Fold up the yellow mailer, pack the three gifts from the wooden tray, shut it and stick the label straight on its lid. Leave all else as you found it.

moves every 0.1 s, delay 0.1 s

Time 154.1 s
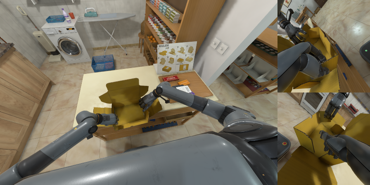C555 R520666335499600501403499475000t567595579i527573601m506575607r485570601e603592284 L457666299496599514403500474004t517464624i525441625m506446625r487445621e391592217 E488555

Lt500499500i500505500
Li500505500m500501499
L500501502499500499500t501489496i500504498m500504498r500504500
L500501504496500499500t503474489i499510495m500507496
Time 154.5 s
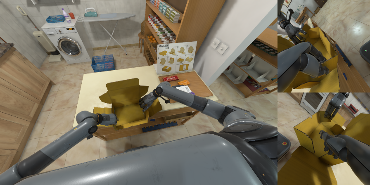C555 R520666335499600501403499475000t567595579i527573601m506575607r485570601e603592284 L457666299496599514403500474001t516464624i524446625m506448625r487449621e391592217 E488555

L499502507494499499500t506462481i499517491m500510495
L499502510491499497500t506461479i498519490m500512494r501507497
L498503512488500497500e504505523
L498504514487500497500
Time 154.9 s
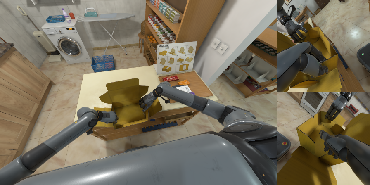C555 R520666335499600501403499475000t567595579i527573601m506575607r485570602e603592284 L456666301499600503404500474000t516460624i524446624m506448625r487450622e391592222 E488555

L498504514486500496500
L497505514486500496500
L497506513487500497500
L497508512488500497500
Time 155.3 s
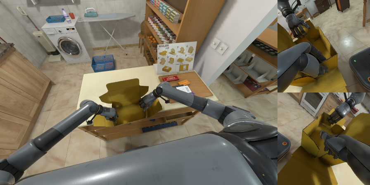C555 R520667335499600501403500475000t567595579i527573601m506575607r485570602e603592284 L455668306505598482403500474000t516460624i524447624m506448625r487450622e393595233 E488555

L498508511489499497500
L499508508492499498500
L500508506496500500500
hold
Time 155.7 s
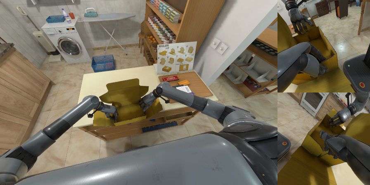C555 R520667335499600501403500475000t567595579i527573601m506575607r485570602e603592284 L455670309509594468403500474000t516460624i524447623m506448625r487449623e397596243 E488555

L500504501500500500500i499517492r501509495
L500504501
hold
Rr500501501 L500504501501499501500
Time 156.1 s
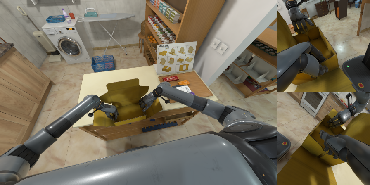C555 R520667335499600501403500475000t567595579i527573601m506575607r485571602e603592285 L455671309509594466403500474000t516460624i524447624m506448625r487449622e398597245 E488555

hold
R501504498
R502504496499499499500
R503505495
R503506494 Lt507463480i499516492r501511494
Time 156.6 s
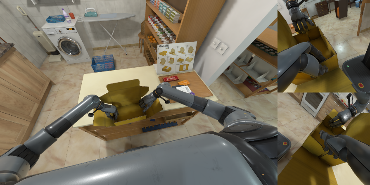C555 R520667334499600501403500474000t567595579i527573601m506575607r485571602e603592284 L455671309509594466403500474000t516460624i524447623m506448625r487449622e398597244 E488555

R503507494
R502507497
R501508498
R502509498
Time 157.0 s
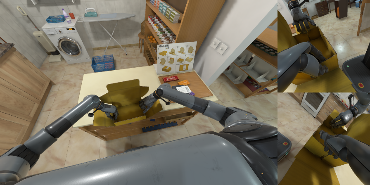C555 R521668332499600501403499474000t567595579i527573601m506575607r485570601e604592283 L455671309509594467403500474000t516461624i524447623m506448625r487449622e398597245 E488555

hold
R502509499
Rr500501502
hold
Ri500501502 Lt505471487i499512495m500509495r501508496
L499503501t502490497i500504499m500503499r500503499
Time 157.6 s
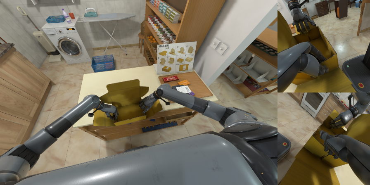C555 R520668332498600501403498474000t567595579i527572600m506575607r485570601e604592283 L455671309509594467403500474000t516461624i524447623m506448625r487449622e398597245 E488555

Ri500502502 Lt500501500i500499500m500499500r500499500
Rr500502503 L499502501t500501500i500499500m500499500r500499500
L498501501501500501500t500501500i500498500m500498500r500498499
Ri500502503 L498498501t500501500i500498500m500498500r500498499
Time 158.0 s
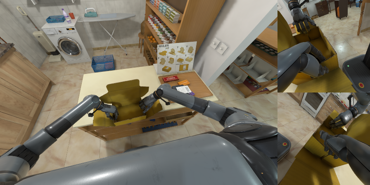C555 R520668332498600501403498474000t567595579i527572600m506575607r485570601e604592283 L455671309509594467403500474001t516463624i524445624m506446626r487447623e398597244 E488555

L498494501t500505500i501494500m500493500r499493499
Rr500502503 L498484501501500500500t500510500i501487500m500485500r498481501
L497474501t501514499i502481500m500486498r498481500
L493470500502499500500t501517500i502481501m500486499r498483499
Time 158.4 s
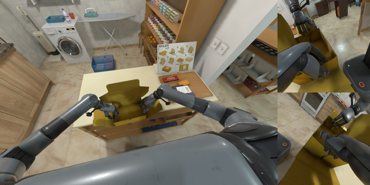C555 R520668332498600501403498474000t567595579i527572601m506575607r485570601e604592283 L454665309509595469403500474019t516470624i525435624m506435626r486434623e396595243 E488555

L487470499503499499500t500518500i502483501m500484500r499490499
Ri500502502 L475474498507498497500t500514500m500487500r499489499
L462479497511497495500i500496500
L454483495514496494500
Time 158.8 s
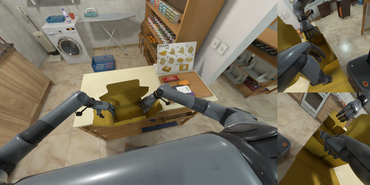C555 R520668332498600501403498474000t567595579i527572601m506575607r485570602e604592283 L446653308512597478404505472056t517489624i527415625m506417625r484418621e389589236 E488555

L450486495515496494500t500501500r500499500
Ri500503502 L449489496514496493500i500501500
L450493496513497492500
L451501494511500490500
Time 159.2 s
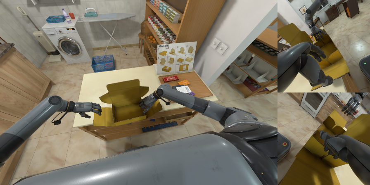C555 R520668332498600501403498474000t567595579i527573601m506575607r485570602e604592283 L425647306522598501407521469059t517491624i527416625m506416624r484416621e384581220 E488555

L455510492508502487500
L460518492506503485500
Rr500503503 L467525493504503485500
Ri500501503 L478532496503502486500
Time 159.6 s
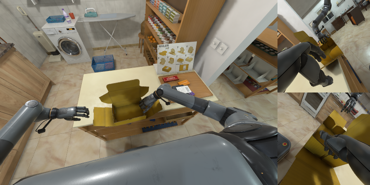C555 R520668332498600501403498474000t567595579i527574601m506575607r485570602e604592283 L407651302541590512413543475059t517491624i527416625m506416624r484416621e386585216 E488555

L488534498503501488500
Rr500503502 L496523499501501493500
L500509500
Ri500502502
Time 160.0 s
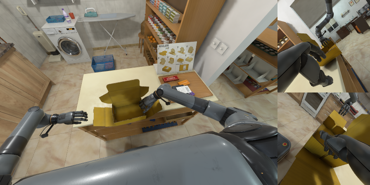C555 R520668332498600501403498474000t567595579i527573601m506575607r485571602e604592283 L403661301554583515420556479059t517491624i527416625m506416624r484416621e392593225 E488555

Rr500502502
L500501502500500500500
hold
L507504504500500499500
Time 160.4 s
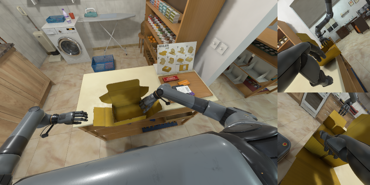C555 R520668332498600501403498474000t567595579i527573601m506575607r485571602e604592283 L403662301554583514420556479059t517491624i527416625m506416624r484416621e392594225 E488555

L519509507500500498500e504505502
Rr500501502 L526507509e504506499
L526498509500500499500e502503494
L524490507
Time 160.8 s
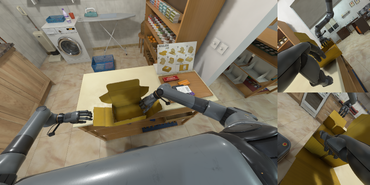C555 R520668332498600501403498474000t567595579i527573601m506575607r485570602e604592283 L411663303556582515421557479059t517491624i527416625m506416624r484416621e393595226 E488555

L523486507500500501500
Ri500502501 L524485507500500502500
L526487507499500503500m500499501
L528490508498500503500
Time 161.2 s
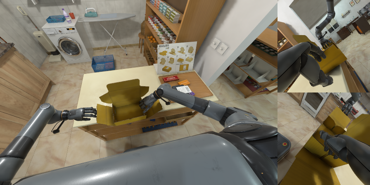C555 R521668333498600501403498474000t567595579i527573601m506575607r485570601e604592283 L421656307555582515420557479059t517491624i527416625m506415624r484416621e393594222 E488555

R504509499i500502502 L530493509498500504500
L530495509498500505500m500503501
L528492509499500504500m500501500e497495501
R501509498r500503502 L520494506499500503500e497496501
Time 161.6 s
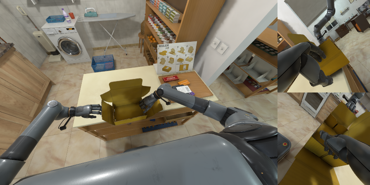C555 R521668332498600501403498474000t567595579i527573601m506575607r485570601e604592283 L433652309550585513418552478058t517491624i527416625m506417625r484416621e392594219 E488555

L510497503e499499500
Lm500498500
hold
hold
R505510499 L506501503m500497500
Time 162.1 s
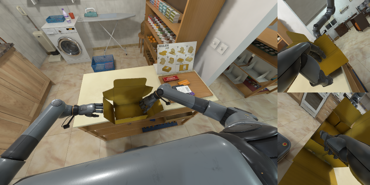C555 R520668332498600501403498474000t567595579i527573601m506575607r485570601e604592283 L437651310549586513417550477058t517491624i527416625m506417625r484416621e391593220 E488555

R508510500 L513500505
R510511501i500502503 L516500506
R511511501r500502503 L516500506
R510511501i500502503 L516500506500500501500m500498500
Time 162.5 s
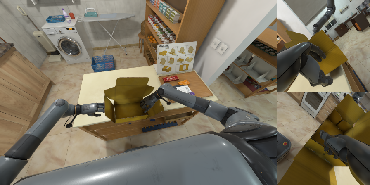C555 R523668333498600501403498474000t567595579i527573601m506575607r485570601e605591283 L441651312549586513417550477058t517491624i527416625m506416625r484416621e392594221 E488555

R508511500 L516500506500500502500
Rr500504503 L515500505499500503500
R501508498 L514501505
Rr500505503 L509501503
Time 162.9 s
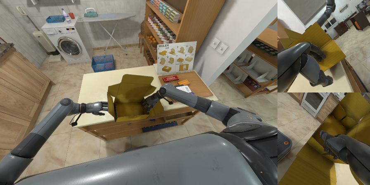C555 R526669334498600501403498475000t567595579i526571601m506575607r485568601e605591282 L448650314547588513415548477058t517491624i527416625m506416625r484416621e393595222 E488555

Ri500504502 L505502502500500501500m500497500
Rr500506503 Lm500496500
Ri500505502
R499508498r500506503 L501503501
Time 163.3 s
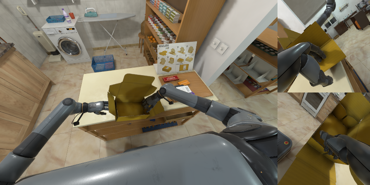C555 R526669334498600501403499475000t567595579i526572601m506575607r485569601e606591282 L450650314546588513415548477058t517491624i527416625m506417624r484416621e393595223 E488555

R496508497r500506503 L495504500
R493508496 L489503498499501500500m500496501
R492508496 L485502497
R492509496r500506503 L483502498
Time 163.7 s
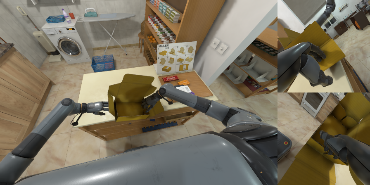C555 R524668333498600501403498475000t567595579i527572601m506575607r485570601e605591282 L447651313547588513415548477059t517491624i527416625m506415624r484416621e393595222 E488555

R491509495 L482502498500500499500e496495498
R492509495i500504502 L483502498
R493510496 L484503498500501499500m500499500
R495510496 L484503498500501499500
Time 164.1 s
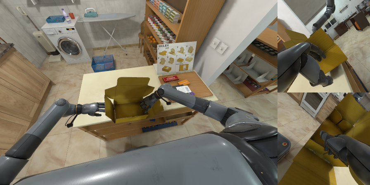C555 R521668333497600501403498474000t567595579i527573601m506575607r485572601e604592283 L440651312548587513416549477059t517491624i527416625m506414625r484416621e392593221 E488555

R498509497r500503503 L485503498500500498500
R501508497 L485505498m500500499
Rr500501503 L485506498500500499500
R503507498i500501502 L485505497500500499500m500501500
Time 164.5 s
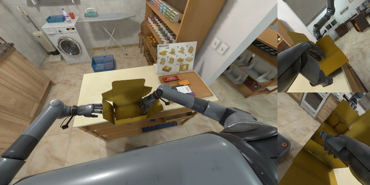C555 R519668332498600501403498474000t567595579i527575601m506575607r485573602e604592283 L434653310550586513417551478059t517491624i527416625m506414625r484416621e392593220 E488555

R503506498r500500502 L486505497500500498500
R503505498i500500502r500500501 L486506497
R503504498r500499500 L486506498501500499500
R502504498i500500502 L486505498501500499500
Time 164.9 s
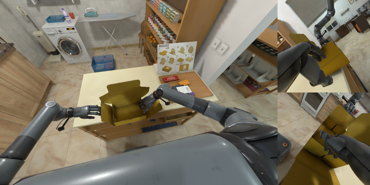C555 R520667331498600501403499474000t567595579i527574601m506575607r485573604e604592282 L427655308552585513418553478059t517491624i527416625m506416625r484416621e392594220 E488555

Rr500499499 L491503498
Ri500500501
R502504498500500499500r500499499
hold
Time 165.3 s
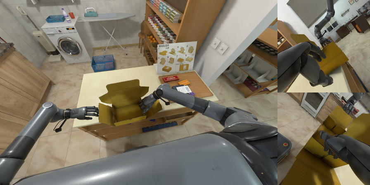C555 R520667331499600500403499475000t567595579i527573602m506575607r485571602e604592282 L423656307553584514419555479059t517491624i527416625m506415625r484416621e392594220 E488555

hold
hold
hold
hold
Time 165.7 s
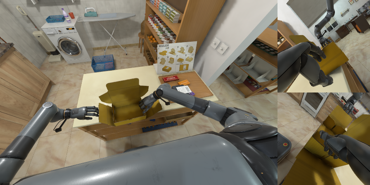C555 R520667331499600500403499475000t567595579i527573601m506575607r485570601e604592282 L423656307553584514419554479059t517491624i527416625m506415625r484416621e392594220 E488555

L508497502
L515494503499500501500
L518493504499500502500e497496498
Ri500501501r500501501 L518493504500500502500
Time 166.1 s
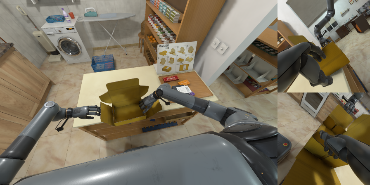C555 R520667331499600501403499475000t567595579i527573601m506575607r485570601e604592282 L427654308552585513418553478059t517491624i527416625m506415625r484416621e392594220 E488555

L518493504500500502500
L519495504m500501500
L519496505500500501500
L518496505500500501500
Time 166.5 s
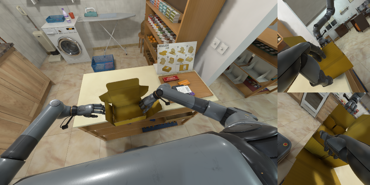C555 R520667331499600501403499475000t567595579i527573601m506575607r485570601e604592282 L435652310550586513417551478058t517491624i527416625m506416625r484416621e392593220 E488555

L511497503500500501500
Lm500499500
L500500500
Rr500501501
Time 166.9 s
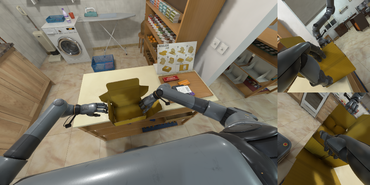C555 R520667331499600501403499475000t567595579i527573601m506575607r485570601e604592282 L439651311548587513416550478058t517491624i527416625m506417625r484416621e392594220 E488555

L501500500m500498500
Ri500501500 L508500502499500501500
R502505498 L515501504499500502500
L518502504500500503500
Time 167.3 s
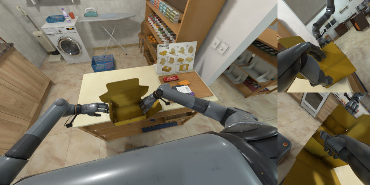C555 R520667331499600501403499475000t567595579i527573601m506575607r485570602e604592282 L441651312548587512416549478059t517491624i527416625m506416625r484416621e392594220 E488555

Rr500502501 L518502504499499503500
L517504504499499503500
Ri500501502 L516505504500500503500e500500507
L510503503
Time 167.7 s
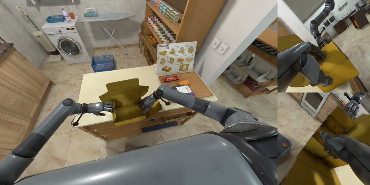C555 R520668331499600501403499475000t567595579i527573600m506575607r485571602e604592282 L449652313544589512414545477059t517491624i527417625m506415625r484416621e393595222 E488555

L504501502499500501500i500498500m500501500
L501501501
Ri500502502r500501501 Li500496500
L501501501
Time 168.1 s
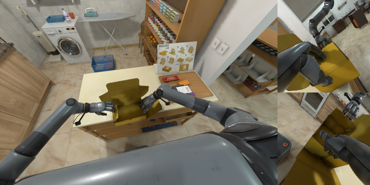C555 R520668331499600501403499475000t567595579i527572600m506575607r485571602e604592282 L450653314543590511413544476058t517491624i527418625m506416625r484416621e393595224 E488555

Rr500500501 L507505502500500502500
L513510503499500505500i500496500
Ri500502502 L515513504499500506500i500496499
L514513504499500506500
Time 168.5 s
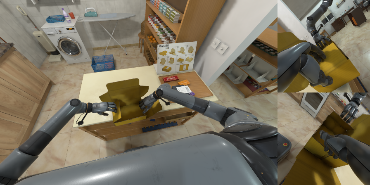C555 R520668331499600501403499475000t567595579i527573601m506575607r485570602e604592282 L453656315539592510412540476058t517491624i527417625m506416625r484416621e393595225 E488555

Rr500501500 L509508502
Li500501501
Li500502501m500498501
Lm500497501
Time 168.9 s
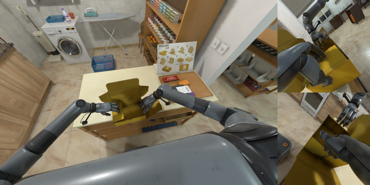C555 R520668331499600501403499475000t567595579i527573601m506575607r485570601e604592282 L456658315535593510410536476059t517491624i527414625m506417624r484416621e394596227 E488555

L500502500499500501500
R502504499500499499500r500501501 L502505501499500503500i500501500
R502504500i500501503 L504508501499500505500m500498500
L504509501498500506500
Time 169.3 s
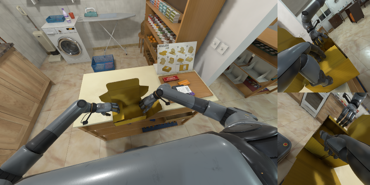C555 R520668331499600501403499474000t567595579i527573601m506575607r485571601e604592282 L456660315533594509409534475059t517491624i527416625m506416625r484416621e394596228 E488555

L503510501498500507500
Ri500501501 L502510501498500507500
L501509501498499507500
L500506501499499505500
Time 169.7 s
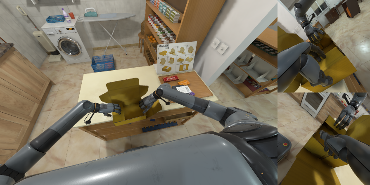C555 R520667332499600501403499474000t567595579i527573602m506575607r485571601e604592283 L457664315523597506406524474059t517491624i527416625m506414624r484416621e394596230 E488555

R501504499499499498500 L500502501500500502500
Lm500501500
Ri500501500
Rr500501502 L500502500500500501500t500498500i500502500m500503500r500503500
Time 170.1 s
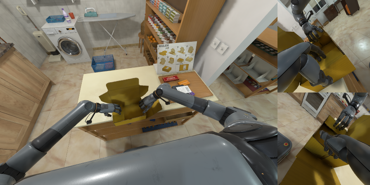C555 R520667332499600500404499474000t567595579i527573602m506575607r485570601e604592283 L457665315520598506406521474060t517491624i527416625m506414625r484416621e394596231 E488555

L498505500498500506500t500495500i500505500m500505500r500505500
L496509500497500510500i500499500m500501500r500505500
L495511500497500512500t500496500i500499500m500499500r500505500
L494510499497500511500t500496500m500499500r500505500
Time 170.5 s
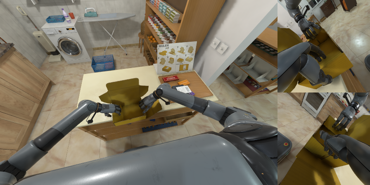C555 R520668332499600501404499473000t567595579i527573601m506575607r485570601e603592283 L456667315510599503404511474055t517487624i527416625m506415625r484420621e394596232 E488555

L496508499498500508500r500501500
Ri500500501 L497507500499500505500t500496500r500499500
L498506500r500499500
Ri500500501 L499506500t500496500
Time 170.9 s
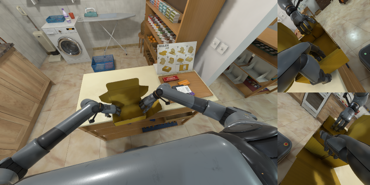C555 R520668332499600501404499473000t567595579i527573601m506575607r485570601e603592283 L454670315500600501404500474051t517483624i527416625m506415625r484420621e394596235 E488555

Ri500501500 L500505500
Ri500501500 L500505500t500497500
L499506500t500497500
L499506500t500497500
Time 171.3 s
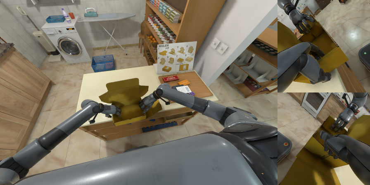C555 R520668332499600501404499473000t567595579i527573601m506575607r485570601e603592283 L454672315500600501403500474048t517479624i527416625m506415625r484420621e395596235 E488555

Lt500497500r500500501
Lt500497500r500500501
Ri500500501 Lt500497500r500501500
Lt500497500r500500499
Lt500497500
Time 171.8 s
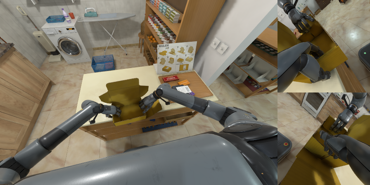C555 R520668332499600501404499473000t567595579i527573601m506575607r485570601e604592283 L454673314500600501404500474043t517475624i527416625m506415625r484418621e395597235 E488555

Lt500497500
Rr500502502 Lt500497500
Lt500496500i500499500m500511500r500500501
Ri500501500 Lt501490500i499509500m500507503r501509500
Li499512500m500509502r501510501
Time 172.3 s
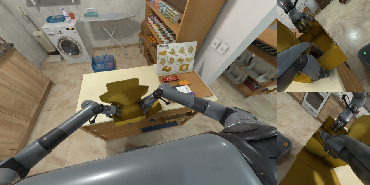C555 R520667332499600501404499473000t567595579i527573601m506575607r485570602e603592283 L454673314500600500404500474037t517470624i527416625m506418625r484418621e395597235 E488555

Lm500509501
Lt501494499i499506500m500512499
Lt502490497m500513498
Lt502489496m500515496r500503500
